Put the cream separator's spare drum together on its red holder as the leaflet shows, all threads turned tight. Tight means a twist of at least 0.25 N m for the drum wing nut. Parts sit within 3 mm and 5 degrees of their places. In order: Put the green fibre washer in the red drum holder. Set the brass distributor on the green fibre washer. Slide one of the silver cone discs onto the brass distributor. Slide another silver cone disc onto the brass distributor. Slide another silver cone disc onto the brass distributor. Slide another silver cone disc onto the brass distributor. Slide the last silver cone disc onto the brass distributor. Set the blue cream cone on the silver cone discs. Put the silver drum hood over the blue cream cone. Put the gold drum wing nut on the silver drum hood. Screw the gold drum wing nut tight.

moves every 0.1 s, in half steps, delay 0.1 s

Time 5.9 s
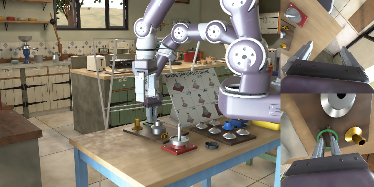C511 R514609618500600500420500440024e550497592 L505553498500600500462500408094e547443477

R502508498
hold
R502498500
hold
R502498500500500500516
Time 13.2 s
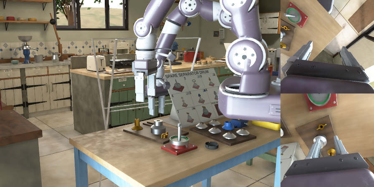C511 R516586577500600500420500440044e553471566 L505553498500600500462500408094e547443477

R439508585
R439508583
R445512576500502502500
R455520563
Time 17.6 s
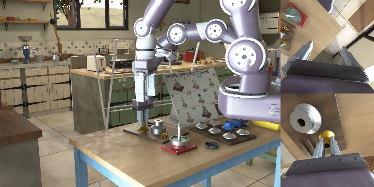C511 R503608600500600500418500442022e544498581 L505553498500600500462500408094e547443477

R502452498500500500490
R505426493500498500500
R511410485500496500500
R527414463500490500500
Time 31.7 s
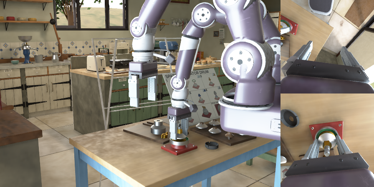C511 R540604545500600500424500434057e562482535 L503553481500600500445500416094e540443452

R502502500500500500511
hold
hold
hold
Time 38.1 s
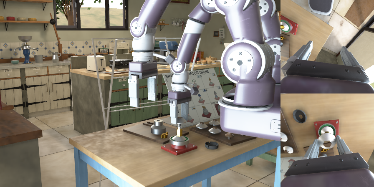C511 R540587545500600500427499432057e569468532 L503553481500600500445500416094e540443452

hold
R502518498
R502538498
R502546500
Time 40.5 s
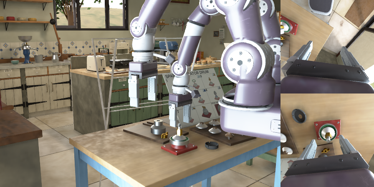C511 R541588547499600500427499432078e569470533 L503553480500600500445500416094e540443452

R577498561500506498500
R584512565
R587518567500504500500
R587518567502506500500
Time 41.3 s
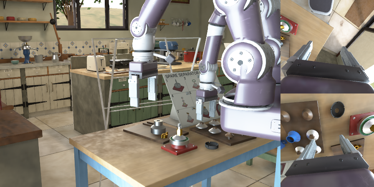C511 R576592575499600499422499437078e588469553 L503553481500600500445500416094e540443452

R561546546502504498500
R539562528
R519564510
R506556501
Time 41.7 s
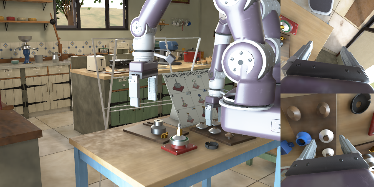C511 R587603584499600499421499439078e596478564 L503553481500600500445500416094e540443452

R503540497
R503526495
R502512498
hold
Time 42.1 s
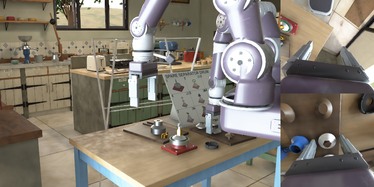C511 R588611584500600500421500439078e595486568 L503553481500600500445500416094e540443452

hold
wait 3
R501498496
hold
hold
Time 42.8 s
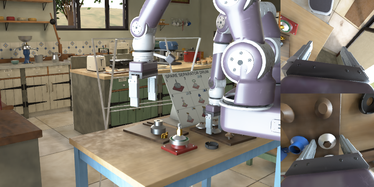C511 R588611584500600500421500439078e594486568 L503553481500600500445500416094e540443452

R500498498
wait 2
R500498500
R500498502
hold
R500498500
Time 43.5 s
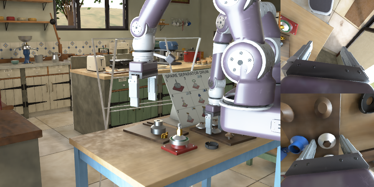C511 R587611584500600500421500439078e594487568 L503553481500600500445500416094e540443452

R500498500500500500472
hold
hold
hold
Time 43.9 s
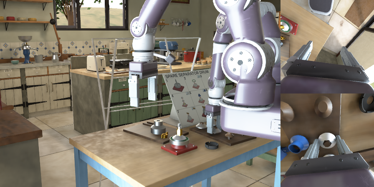C511 R587611584500600500421500439057e594487568 L503553481500600500445500416094e540443452

R502494498
R502474498
R499450496500500500490
R489426488
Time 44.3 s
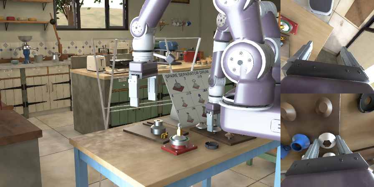C511 R587607584500600500421500439057e595485567 L503553481500600500445500416094e540443452

R477414479500498500500
R456422461500496500500
R436442444498496500500
R424464435498496500500
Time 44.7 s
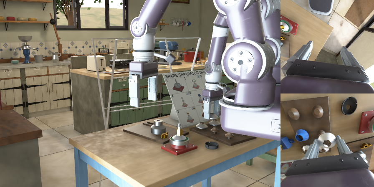C511 R580591578500600501422501438057e593470557 L503553481500600500445500416094e540443452

R419480430498494500500
R417486428498494500500
R417486428498494502500
R416488426498494502500
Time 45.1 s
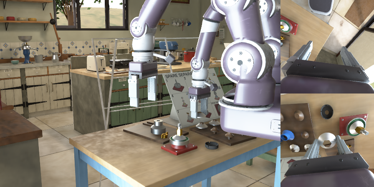C511 R560586562500600501425501434057e581465543 L503553481500600500445500416094e540443452

R417488428498494500500
R422490433498494500500
R431494439498494502500
R456508459
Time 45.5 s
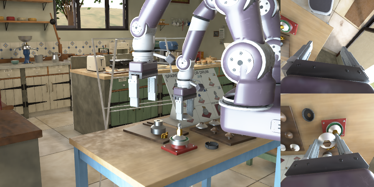C511 R543584548500600501428501431057e572466533 L503553481500600500445500416094e540443452

R479518480
R492516493
hold
hold
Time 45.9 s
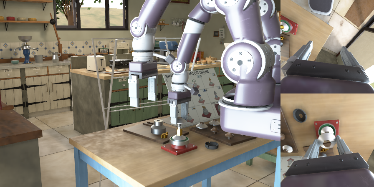C511 R539587545500600500428500431057e569468532 L503553481500600500445500416094e540443452

hold
R502516498
R502536498
R502544500
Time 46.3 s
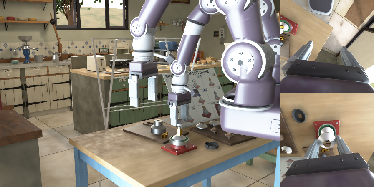C511 R540591545500600500428500431057e567471533 L503553480500600500445500416094e540443452

R502544500
R502542500
R504540499
R504530499
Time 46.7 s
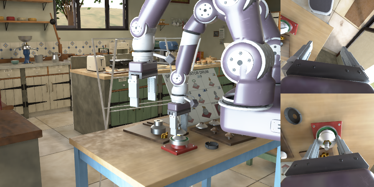C511 R540600545500600500428500431057e564477534 L503553481500600500445500416094e540443452

R502518500
R500508500
R502504498500500500511
hold
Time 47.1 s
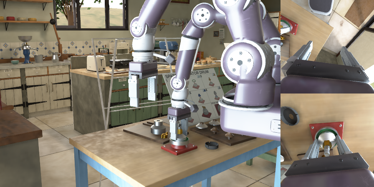C511 R540604545500600500428500431062e562482535 L503553481500600500445500416094e540443452

R502498500
hold
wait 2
R502476500
R502452500
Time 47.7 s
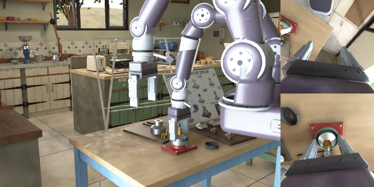C511 R540604545500600500428500431068e562480535 L503553481500600500445500416094e540443452

R502430500
R505418505
R521434530
R537462557500504500510
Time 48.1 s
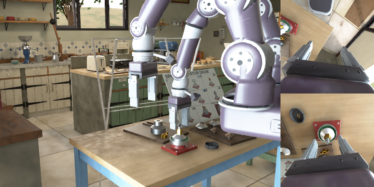C511 R540590546499600500428500431068e568470533 L503553480500600500445500416094e540443452

R548490577500506498500
R552508585500504498500
R554516586500504500500
R554516586502506500500
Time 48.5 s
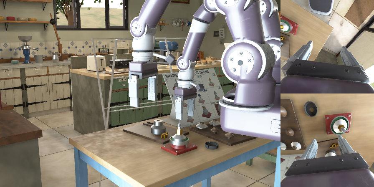C511 R549587561499600500426499433068e575468542 L503553481500600500445500416094e540443452

R554516586502506500500
R554516586502506500500
R554516586502506500500
R554518586502506500500
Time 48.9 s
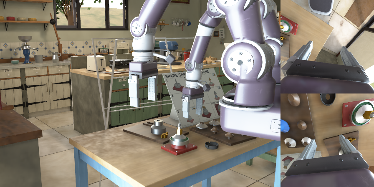C511 R562591583499600500423499436078e584473558 L503553481500600500445500416094e540443452

R554520584502504500500
R548526577502504500500
R534546554
R521562528502502498500
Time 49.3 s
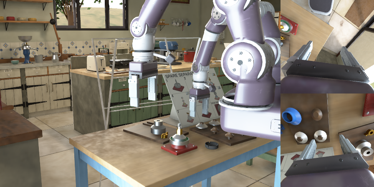C511 R573596600499600499421499439078e590482568 L503553481500600500445500416094e540443452

R508560510
R502550502
R502536498
R502524498
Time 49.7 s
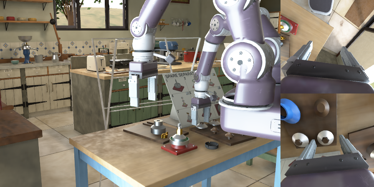C511 R574608602500600499421500439078e589490572 L503553481500600500445500416094e540443452

R502512498
hold
hold
hold
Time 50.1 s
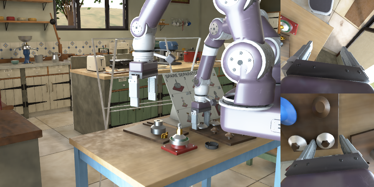C511 R575611602500600500421500439078e589493573 L503553481500600500445500416094e540443452

R506496499
R509496502
R509496502
hold
hold
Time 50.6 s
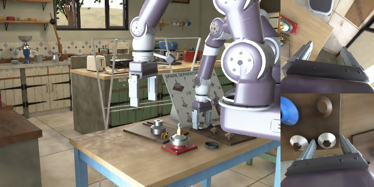C511 R576611603500600500421500439078e589492573 L503553481500600500445500416094e540443452

R499498496500500500472
hold
R502498498
hold
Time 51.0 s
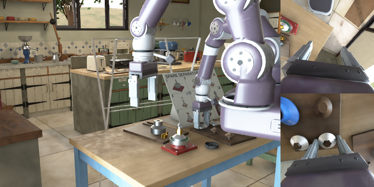C511 R576611603500600500421500439057e589492573 L503553481500600500445500416094e540443452

R502494498
R500476498
R499454496500500500490
R495430489
